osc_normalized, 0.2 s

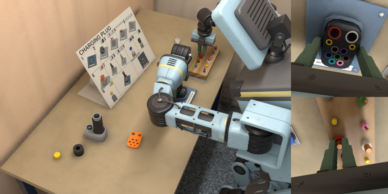R 480 -295 61, -1 -1 -100, -99 -12 1, 10. L 473 -14 44, 0 1 -100, 12 -99 -1, 69. Base. Camera 42 989 1091, 36 -60 -71, -86 -52 0

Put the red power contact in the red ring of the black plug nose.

[0.000, 0.000, 0.000, 0.000, 0.000, 0.000, 1.00, -0.001, 0.007, 0.083, 0.000, 0.000, 0.007, -0.25, 0.000, 0.000, 0.000]
